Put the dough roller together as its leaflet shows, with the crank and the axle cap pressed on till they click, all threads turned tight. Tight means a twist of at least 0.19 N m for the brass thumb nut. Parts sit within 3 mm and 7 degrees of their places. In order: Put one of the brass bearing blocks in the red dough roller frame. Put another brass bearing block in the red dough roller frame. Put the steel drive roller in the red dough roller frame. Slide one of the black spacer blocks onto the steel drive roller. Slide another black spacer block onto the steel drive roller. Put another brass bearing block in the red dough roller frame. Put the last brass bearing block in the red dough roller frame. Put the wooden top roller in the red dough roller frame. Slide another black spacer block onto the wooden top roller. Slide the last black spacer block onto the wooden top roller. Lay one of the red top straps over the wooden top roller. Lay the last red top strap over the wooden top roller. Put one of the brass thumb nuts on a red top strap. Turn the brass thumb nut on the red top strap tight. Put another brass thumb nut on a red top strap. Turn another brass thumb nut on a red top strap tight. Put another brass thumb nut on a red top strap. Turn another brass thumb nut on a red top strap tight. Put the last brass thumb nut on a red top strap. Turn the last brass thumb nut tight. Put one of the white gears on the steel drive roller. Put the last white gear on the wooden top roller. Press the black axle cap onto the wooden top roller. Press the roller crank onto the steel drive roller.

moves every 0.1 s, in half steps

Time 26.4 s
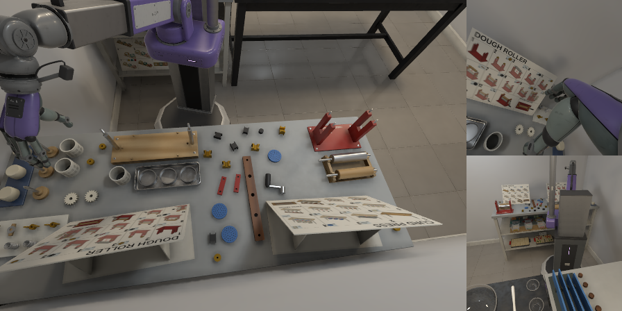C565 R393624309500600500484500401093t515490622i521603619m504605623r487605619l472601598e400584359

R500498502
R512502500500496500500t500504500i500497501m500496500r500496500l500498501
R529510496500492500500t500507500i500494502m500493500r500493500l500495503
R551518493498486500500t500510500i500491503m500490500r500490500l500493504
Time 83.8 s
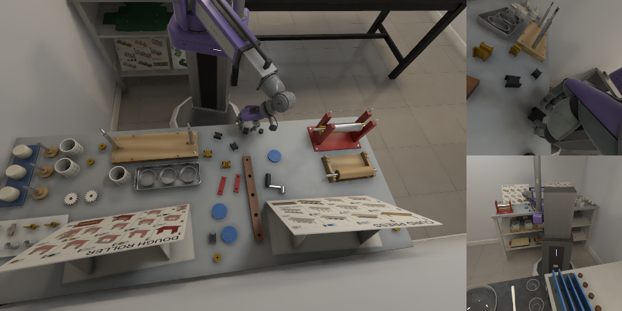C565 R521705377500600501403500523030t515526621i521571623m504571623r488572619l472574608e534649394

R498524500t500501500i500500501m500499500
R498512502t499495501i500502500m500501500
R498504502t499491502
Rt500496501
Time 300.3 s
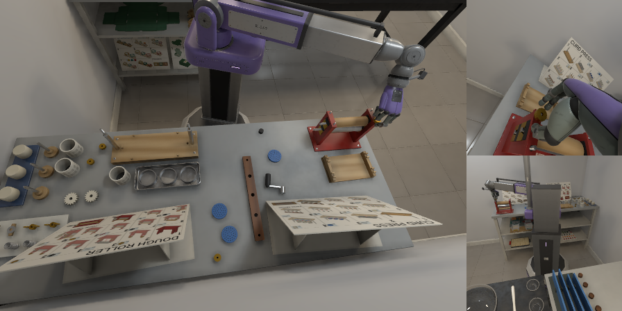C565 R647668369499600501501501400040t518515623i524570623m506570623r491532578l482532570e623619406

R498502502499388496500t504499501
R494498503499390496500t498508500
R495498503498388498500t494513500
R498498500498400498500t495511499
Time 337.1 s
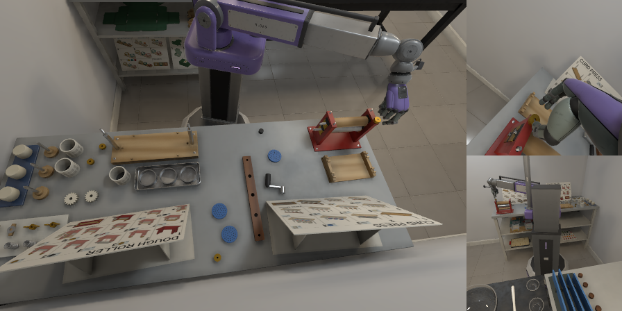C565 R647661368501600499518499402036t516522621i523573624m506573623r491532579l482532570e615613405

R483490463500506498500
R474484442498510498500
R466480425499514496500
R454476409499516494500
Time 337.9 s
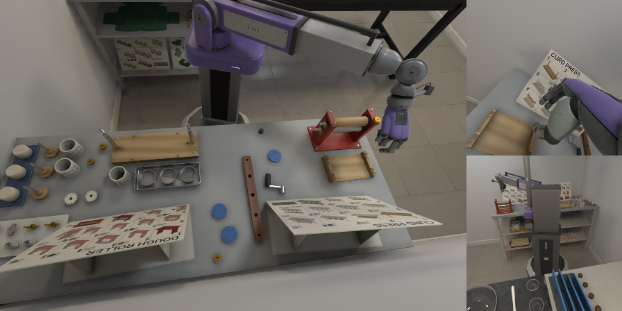C565 R628652331507600497496497400036t515522622i524573623m506573623r491532579l482532570e602607378

R418468390495520493500
R412468393495522495500
R407468397494522497500
R403466398495520495500
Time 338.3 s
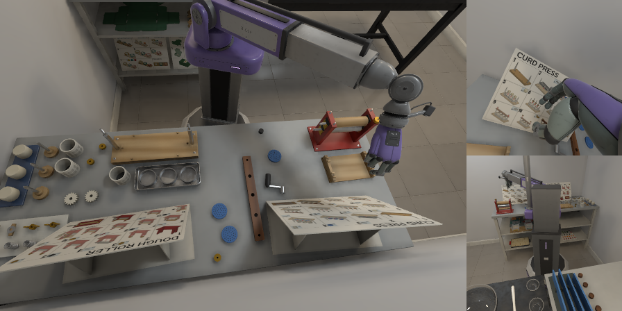C565 R609646309510599493481495402036t515522622i524573623m506573623r491532579l482532570e590602360

R402468404495520495500
R398468407495520495500
R395468411494520497500
R392466417494520497500
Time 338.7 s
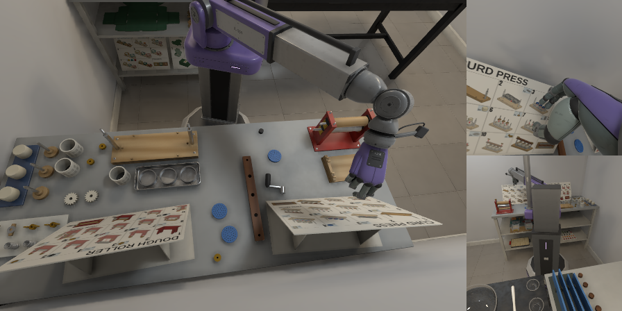C565 R588639289512599489467493406036t515522622i524573623m506573623r491532579l482532570e574598344

R390468420494520497500
R385470426494520497500
R382472429496520497500
R378476433496520499500
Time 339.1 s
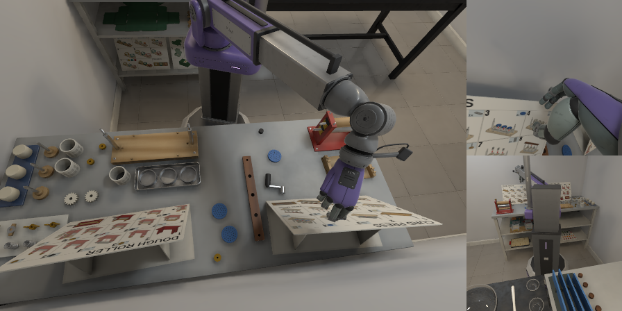C565 R564634274512598485454492412036t515522622i524573623m506573623r491532579l482532570e557593331

R375480437496520499500
R375488443496520501500
R372498448498520502500
R375522453502518502500
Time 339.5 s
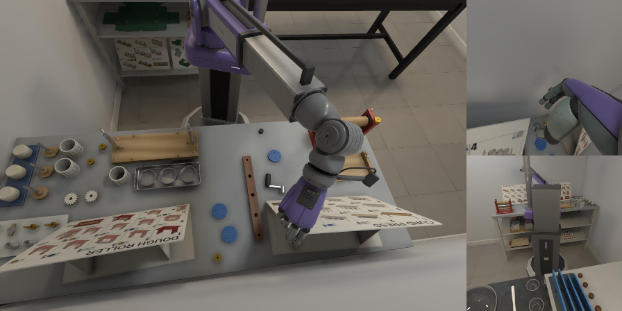C565 R537633262510598482442491419036t515522622i524573623m506573623r491532579l482532570e539592320

R379548457505518505500
R388570463507516505500
R395582468507514505500
R405596471509512505500
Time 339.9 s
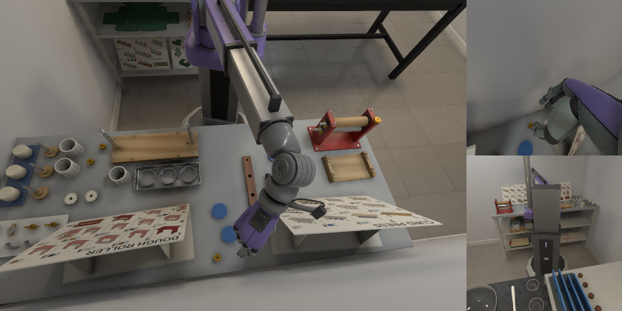C565 R514648254505599487434493425036t515522622i524573623m506573623r491532579l482532570e523602309

R417604475511512506500
R428614478511510506500
R436618481510510503500
R444616484510508503500
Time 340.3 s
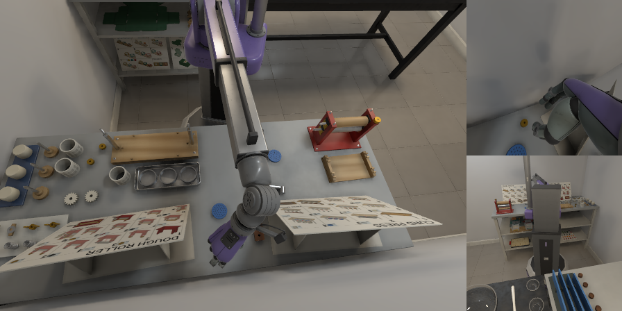C565 R499673249502600495429498430036t515522622i524573623m506573623r491532579l482532570e512622300

R453610488510506503500
R465596493508504503500
R474580496
R486562500502502500500
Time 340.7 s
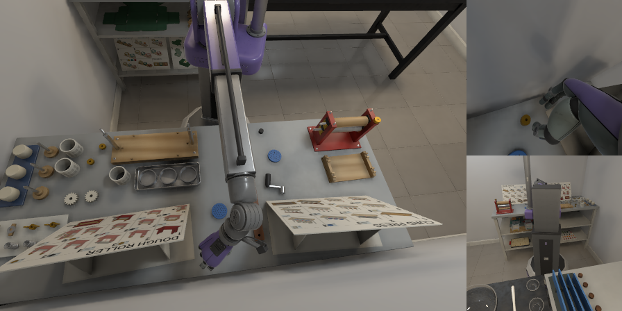C565 R493693248500600499427500432036t515522622i524573623m506573623r491532579l482532570e507639295

R494544503
R498522502
hold
R498498502
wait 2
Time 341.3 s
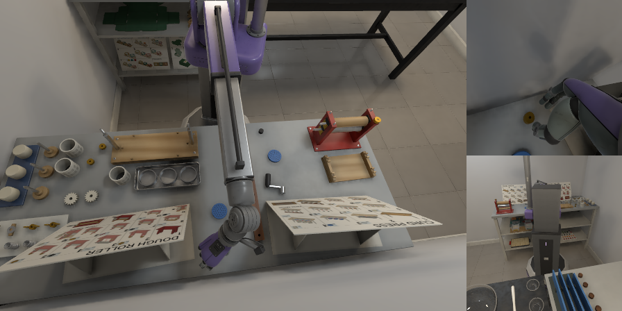C565 R492697248500600500427500432036t515522622i524573623m506573623r491532579l482532570e507645295

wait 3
R499496504
hold
hold
R498498502
hold
R500504500t500503500i500499500m500498500
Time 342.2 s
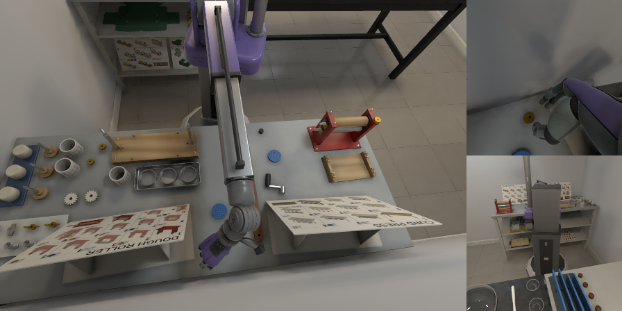C565 R492697248500600500427500432036t515522622i524573623m506573623r491532579l482532570e507645295

R503518496i500501500r500500499
R503532494t501514496i499495499m500493498r500499497l501500498
R503540496t500501500i500499500m500499500r500500499l501500500
R500538500t500503500m500498500
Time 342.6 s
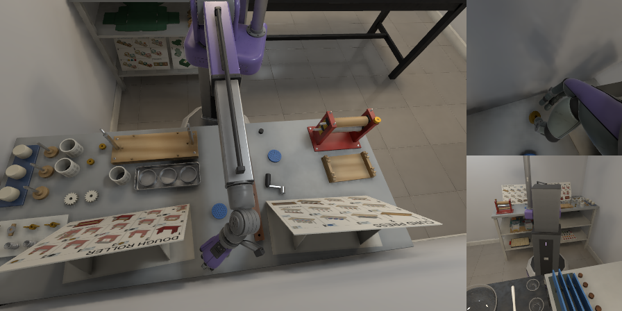C565 R493704247500600500427500432024t515531620i523570622m506568622r491531577l482532569e507650293

R499530504t500494502i500500501m500502501
R497518504500500500500t500496501l500500501
Ri500499500
Rm500501500
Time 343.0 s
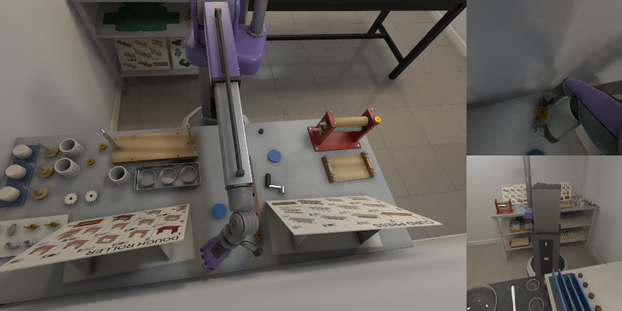C565 R493708247500600500427500432030t515525622i524570623m506570623r491532578l482532570e507654293

hold
R500498502
Rt500501500i500499500m500499500
Rt500504500i500496500m500495500
Rt500505500
Ri500496500m500495500
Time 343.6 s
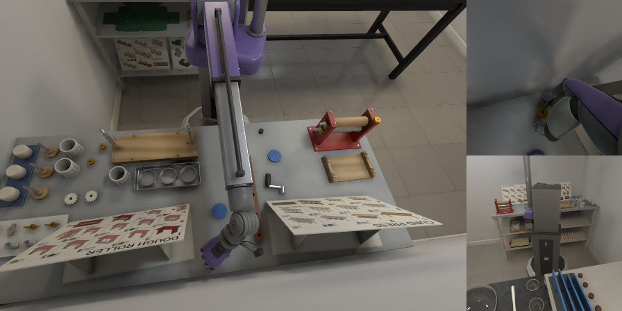C565 R494708247500600500427500432023t515529622i524567623m506566623r491532578l482532570e508654293

Rt500504500i500496500m500495500
Rt500504500i500496500m500495500
Rt500499500m500500499
Rt501507497m500497498r500499499l501500500
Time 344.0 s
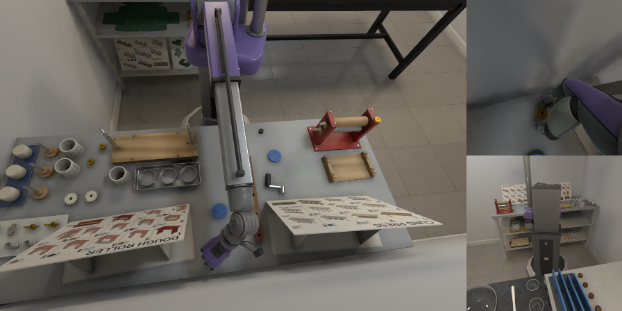C565 R493708247500600500427500432020t515529622i524564623m507564623r491532578l482532570e508654293

Rt501515495i499494498m499493497r500499496l501500497
Rt502521492i499491497m499490496l502499496
R498498502t502519493r500499496l502499496
Ri498490498r500499496l502499496
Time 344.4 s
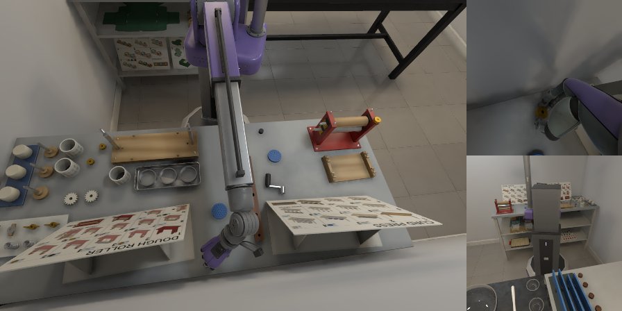C565 R493709247500600500427500432017t515532621i524564623m506563622r492530574l483531565e508654293

Rt502517494r500499496l501499496
Rr500499496l501499496
Rm500491497r500499496l501500497
Rr500499496l501500497
R497488504r500499496
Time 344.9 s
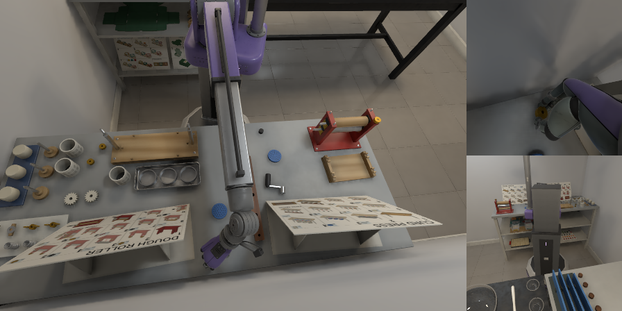C565 R493708247500600500427500432017t515532621i523564623m506563623r492529569l484530560e508654293

R497470504r500499496l500500498
R501448504500498500500
R505428509502494498500r500500497l500501499
R511412520502488498500
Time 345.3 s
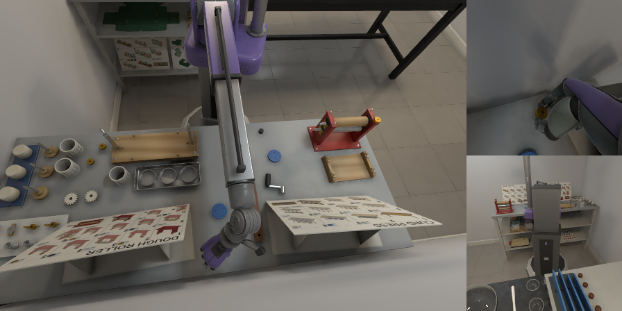C565 R494699247500600501428501431017t515532621i523564623m506563623r492528566l483530557e508646294

R520396533505482497500
R533388543507474495500r500501497
R544386550507466495500
R557392554507458495500
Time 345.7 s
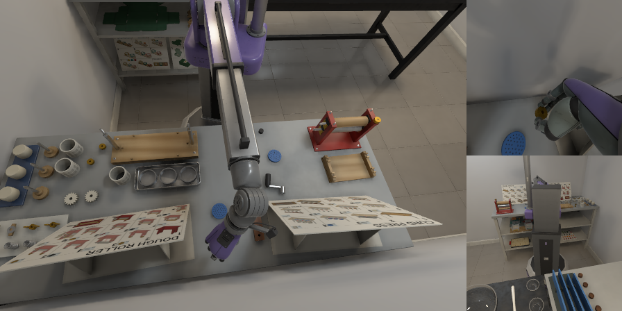C565 R501677255502600505441505419017t515532621i523564623m506563623r492529564l483531557e509626303

R571400558508452497500
R583408560508446499500
R588412563506442501500
R588414568506440501500
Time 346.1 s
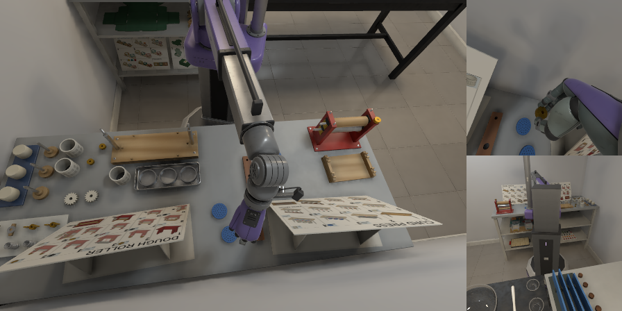C565 R517658267500600510475509404017t515532621i523564623m506563623r492529564l483531556e515609314

R585416570504440501500
R587422572502440502500
R593430575500438502500
R599452572502440500500
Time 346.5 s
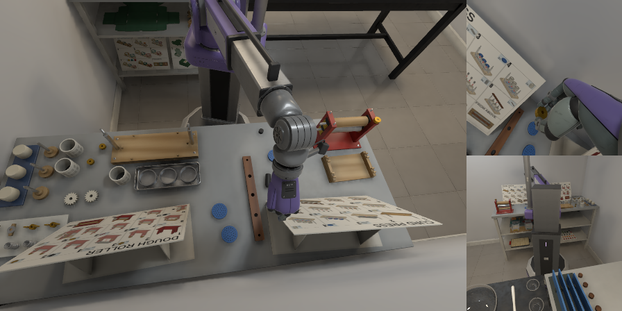C565 R536642281493599509517511402017t515532621i523564623m506563623r492529564l483531556e523595327

R610486565504444501500
R619512561508448501500
R621522563510450499500
R618520569508450499500t501517494i499489497
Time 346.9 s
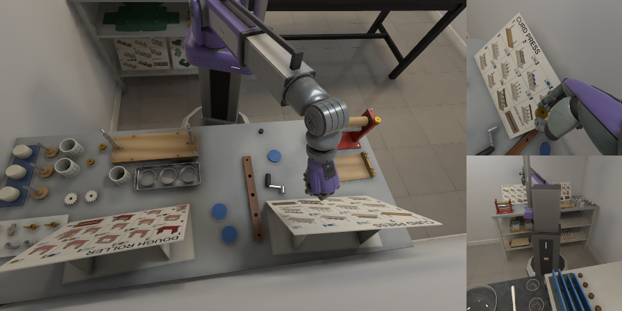C565 R560643294488599510552515416017t515532621i523564623m506563623r492529564l483531556e538594333

R615518572506450499500
R613518576506450499500
R610520582506450497500
R607520585506450497500
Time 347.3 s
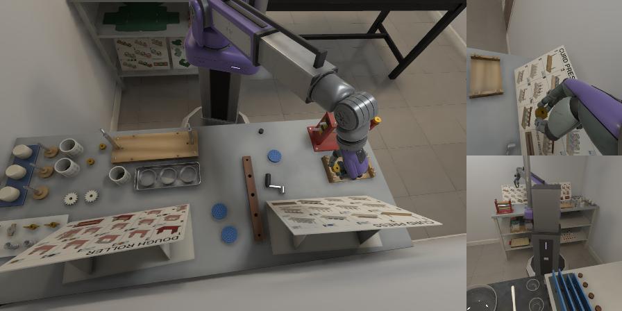C565 R583647309484598509578518441017t514531621i524563623m506563623r492529564l483531556e554597340

R605518589505450497500
R600516592505450495500
R596514596505450495500
R595514600505448493500
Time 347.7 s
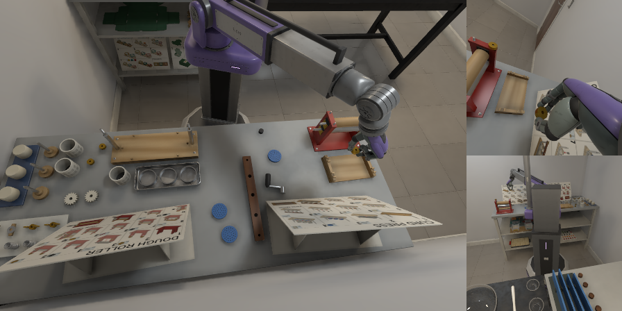C565 R604650328484599505595517473017t514531621i524563623m506563623r492529564l483531556e570601349

R593514603503448492500
R588514607503448492500
R582512608503450490500
R578510612504450488500
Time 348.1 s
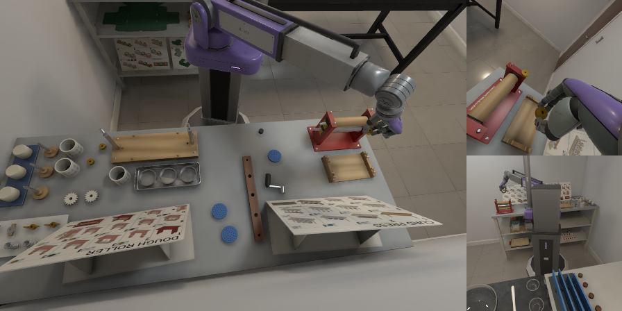C565 R624653349487599501599513509017t514531621i524563623m506563623r492529564l483531556e585604360

R573510615504450488500
R569510614504450488500
R562510609504454488500
R552512596504460488500
